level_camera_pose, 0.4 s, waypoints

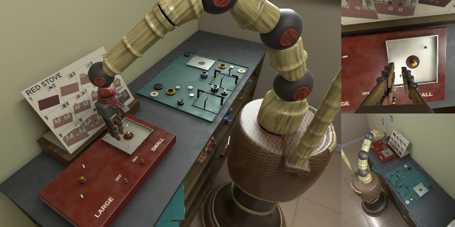R -223 671 630, 1 100 3, 58 -3 81, 18. Base. Camera 816, -1 67 74, 100 2 0
R444668408501600503558497581018 B500500500

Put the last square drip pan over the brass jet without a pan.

R465665438502600502576497565018
